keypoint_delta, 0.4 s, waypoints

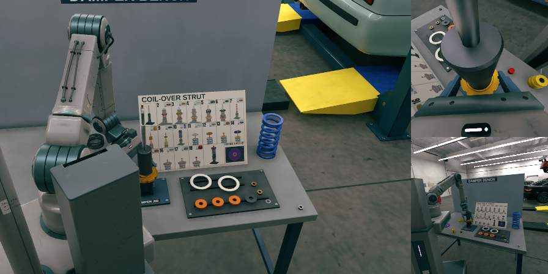R -154 948 992, 62 71 -34, -48 0 -88, 84. Base. Camera 1053, 4 62 79, 100 -6 0

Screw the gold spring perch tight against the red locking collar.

R534500535465499387399501481 B500500501
